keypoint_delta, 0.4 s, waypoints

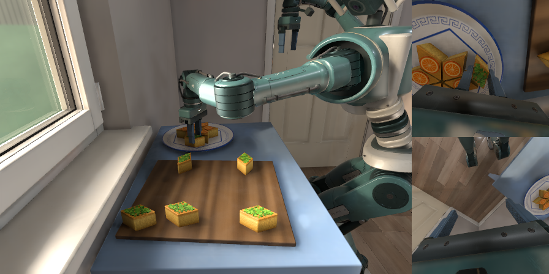R 337 95 1111, 0 100 0, -64 0 -77, 110. L -56 361 832, -1 100 1, -51 0 -86, 33. Base. Camera 1163, -2 40 92, 100 5 0

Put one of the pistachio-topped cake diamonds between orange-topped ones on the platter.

R500500500 L499504500494500489508499511
